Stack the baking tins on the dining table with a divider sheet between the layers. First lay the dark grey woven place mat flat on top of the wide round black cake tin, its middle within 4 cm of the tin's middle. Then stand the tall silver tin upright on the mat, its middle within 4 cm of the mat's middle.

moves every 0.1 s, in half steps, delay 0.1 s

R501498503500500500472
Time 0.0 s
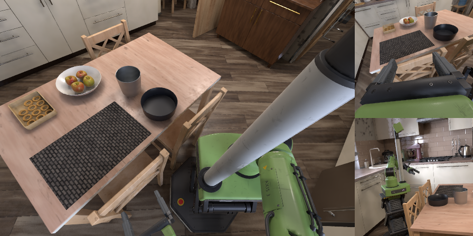C557 R485635260452540579584494554094e554577232

R513494500496502501500
R529490498486504503500
R555484495473510505500
R582478492457518506500
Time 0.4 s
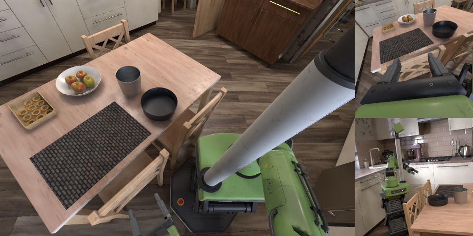C557 R489634259453544577585499552066e555573233

R600472488446524508500
R612468486440530508500e520388597
R614466486440538508500e512404607
R607464488444542507500e515420605
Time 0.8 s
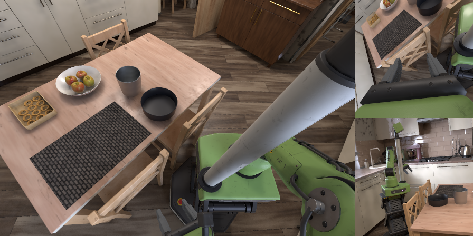C557 R510628256463570561592522531066e560551249

R600466490449546507500
R595468492454548504500
R589470496461550503500
R582470498465554502500
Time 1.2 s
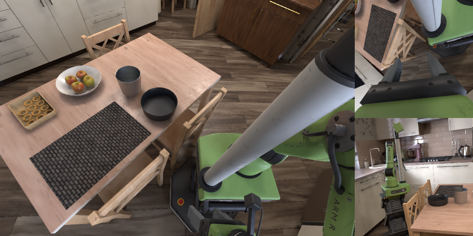C557 R531622253475587542594531490066e565536270

R577470500470554502500
R574470506473554499500
R575466510475556497500
R574460514479558499500
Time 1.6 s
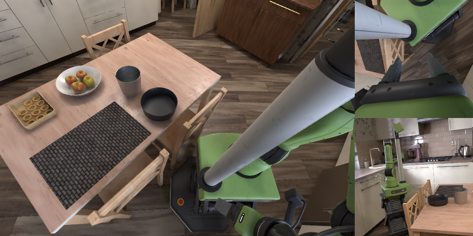C557 R547616254488595530581526448066e574530286

R573450522482554498500
R571442532484550498500
R568432548485540499500e573508591
R561424565487528500500e569520602
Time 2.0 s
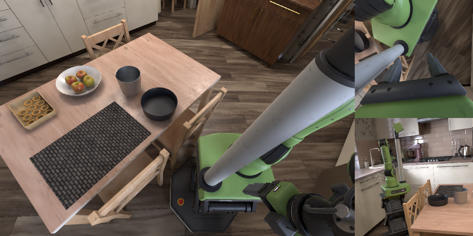C557 R562605260497598519556518419066e589529302

R548422579485518499500e563530606
R533426591485510499500e558540604
R517436594487508500500e553544588
R503448591488514498500e561542554
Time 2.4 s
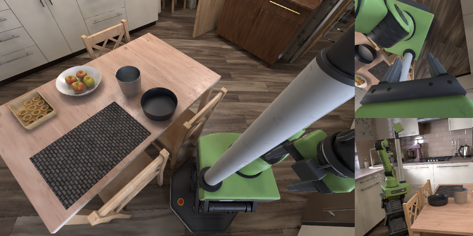C557 R571589277498600508546508411066e603535325

R492462580489528496500
R486472567492540497500
R478482554496546499500
R472490547498548499500
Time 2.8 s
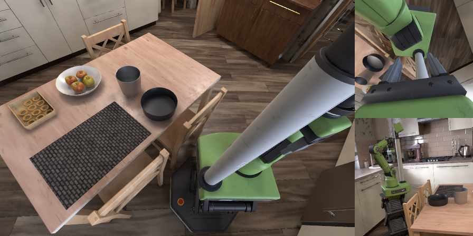C557 R568582293501600500525500403066e618542328

R464500546496548501500
R455508547495546502500
R444518554492542504500
R429532561492538505500
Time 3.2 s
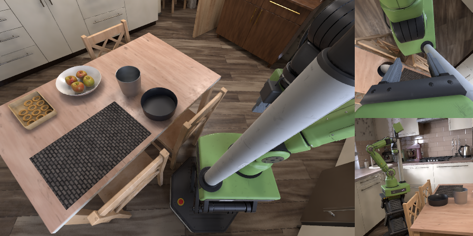C557 R560583304500600495490495401066e623540300

R417546563492532505500
R411558561493526508500
R410566559495524509500
R412570553497526508500
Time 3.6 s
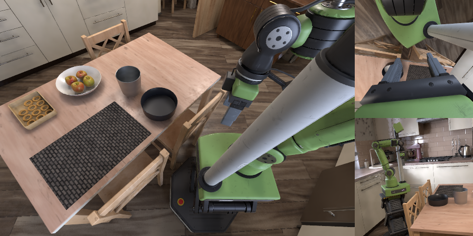C557 R542594316495599489469488406066e604532292

R411572546497532508500
R409574539497542508500
R408574536493552506500
R407572534489560507500
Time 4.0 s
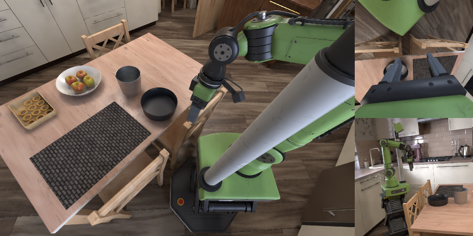C557 R523610325488599488446483418066e584528301

R409568533487568506500
R415564528483570505500
R416562525481570506500
R420560522477572504500
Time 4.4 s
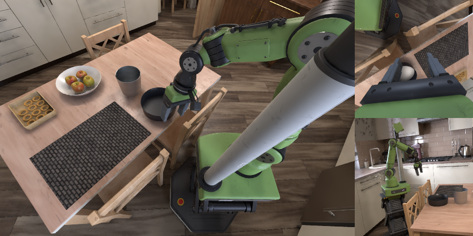C557 R504625331480597484415475455066e564531312

R420558522475572504500
R420558520475570504500
R420560520473570503500
R418562521471568502500
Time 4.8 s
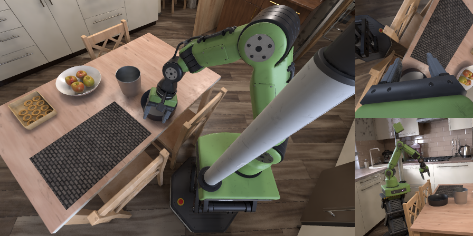C557 R486638335469593480405470508066e548539323

R415566522470568502500
R410572520470568502500
R406574519471564502500
R404574518473560503500
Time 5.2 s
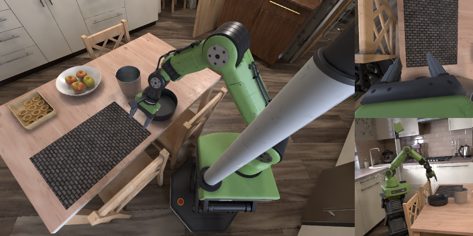C557 R468653340459588478422478558066e534552334

R401574519475558506500
R400574517474554507500
R405572516476548508500
R413566515479544510500
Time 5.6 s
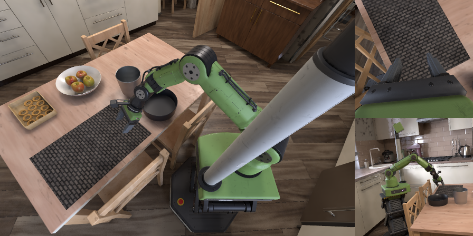C557 R446669343448583479452492587066e522572342

R429554512486536510500
R450538509490526509500
R470524506493516506500
R488510504
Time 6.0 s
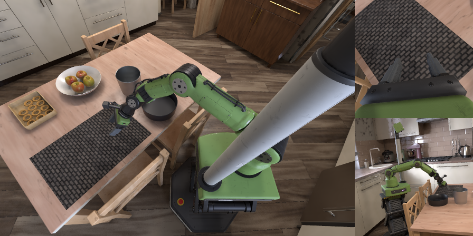C557 R432680345440578483473500596066e516590344

hold
hold
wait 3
R503496497
R503494497
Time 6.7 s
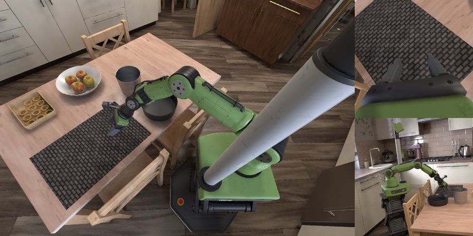C557 R431681346439577484475500597066e515593344

Re495498490
hold
hold
R503514499
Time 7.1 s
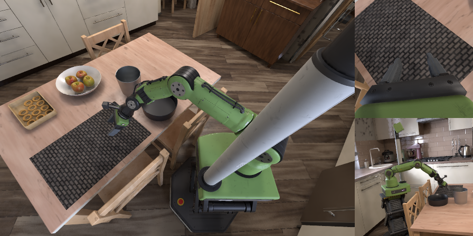C557 R432680345439577484475500597066e515592343

R503532497
R503540497
R504540495
R504530495
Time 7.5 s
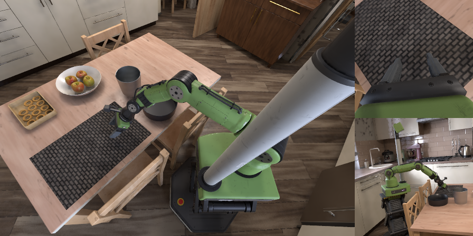C557 R432687345439577484475500597066e514597343

R501518496
R505508493
R509506486
R515506469
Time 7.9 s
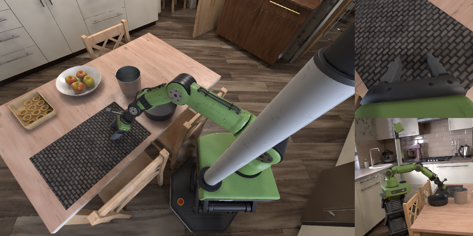C557 R432690345438577484475500597066e514600344

R520506452
R525506439
R528506436
R528506436
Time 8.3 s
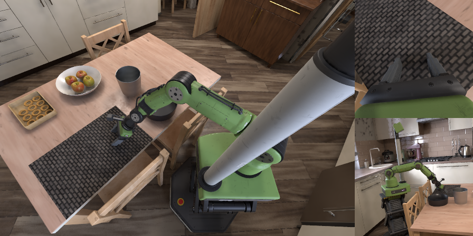C557 R435690335438577484475500597066e513595341

R527506438
R522506451
R517506466
R512500479
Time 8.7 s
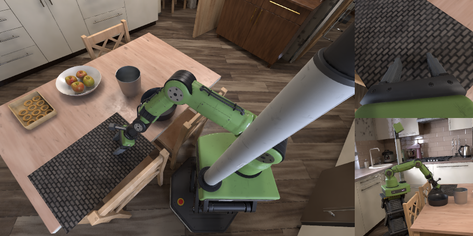C557 R440690325438577484475500597066e512591337

R509492486
R507470494e502472488
R507448498497502497500
R525450501488508493500
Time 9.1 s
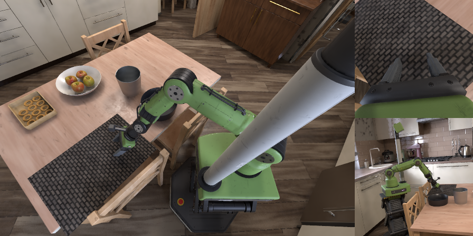C557 R441687323439577484475500597066e512588335

R543466505479512488500
R552484509474514484500
R555496507472516483500
R556502505469518485500
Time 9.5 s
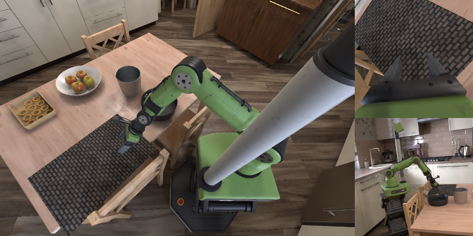C557 R450681324444580477485518597066e517580339

R556502505469518485500
R556502505472518483500
R556500505472516483500
R556500505471516485500
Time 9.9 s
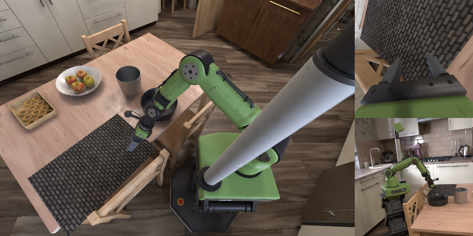C557 R461682326450580467502539592066e523579348

R556502505471516485500
R556502505470516483500
R553500507470518483500
R553500507472518483500
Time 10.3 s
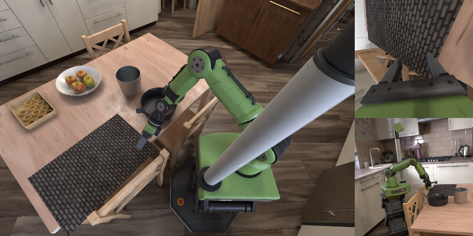C557 R473682327455577456519557580066e530581356

R554500505471516485500e531514531
R552498504471516485500
R547498505475514487500
R537498503481512489500
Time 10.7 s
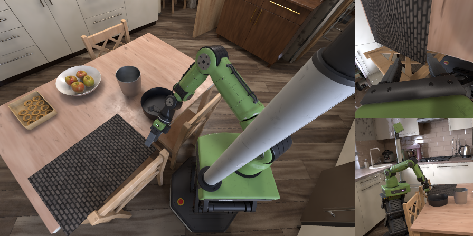C557 R484683329457572446535569563066e537583363

R525500501488508493500
R513498500
R504498499498500499500
hold
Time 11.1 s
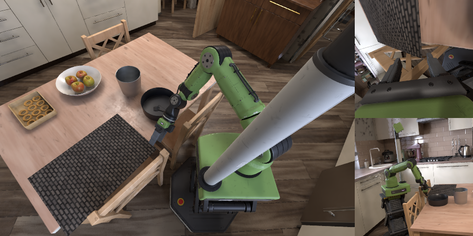C557 R488683330457569442541572556066e542585367

hold
R495508490
R488520481
R481532472
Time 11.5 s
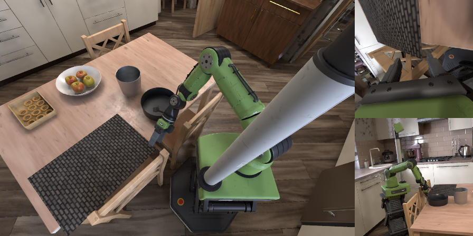C557 R487684328457569442541572556066e541586367

R476536466
R477540464
R478536466
R481520472
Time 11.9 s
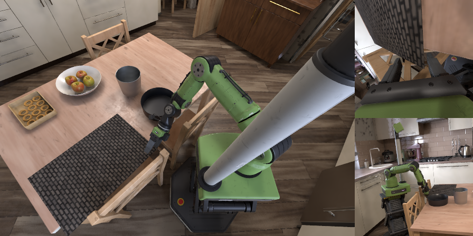C557 R482693321458569442541572556066e535594365

R484498475499502502500
R489476483495504507500
R492458493491506512500
R494448498486510516500
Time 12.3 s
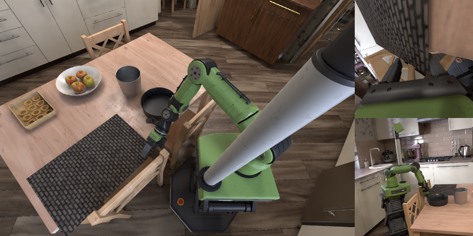C557 R479692317454566441540575553066e533597364

R494444498482512519500
R494440498482512519500
R494440498484512520500
R494440498485510518500e528500517
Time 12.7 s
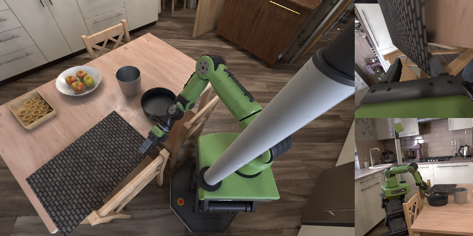C557 R477680317441552438533585540066e540596369

R494440498485510518500e525500513
R494438498485510518500
R496442499485510518500
R497450497488508515500
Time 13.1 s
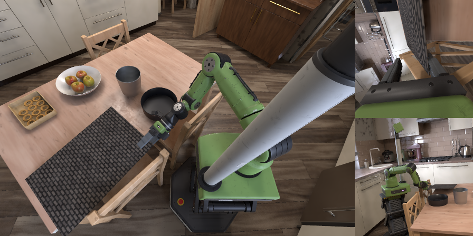C557 R476667317430537438524593528066e546595372

R499464497492506510500
R499480497496504505500
hold
R503496499499500502500
